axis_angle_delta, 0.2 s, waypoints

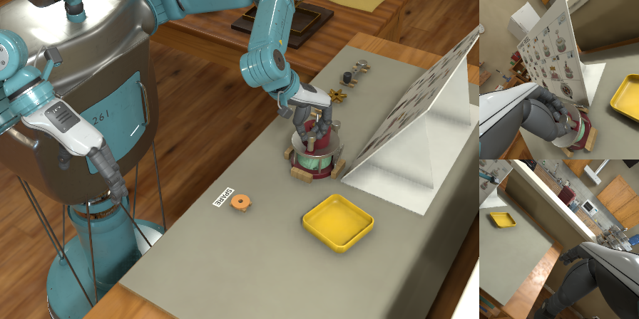R 433 -305 316, 0 0 -100, 100 0 0, 96, tips 15 -12 123, 21 106 124, 4 106 125. L 576 154 135, 1 0 -100, -50 -87 0, 13, tips 15 -31 124, 25 -60 126, 6 -59 125. Base. Camera 993 -702 944, -42 60 -68, 83 55 -3

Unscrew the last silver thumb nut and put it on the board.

right position: 0.0 -0.1 0.0; thumb: 0.0 0.0 0.0
left position: 0.0 0.0 0.2; rotation: -0.01 0.01 -1.00 25.3; gripper: 1.8; thumb: 0.0 0.3 0.0; index: 0.0 -0.3 0.0; middle: 0.0 -0.3 0.0
base: 0.0 0.0 0.0
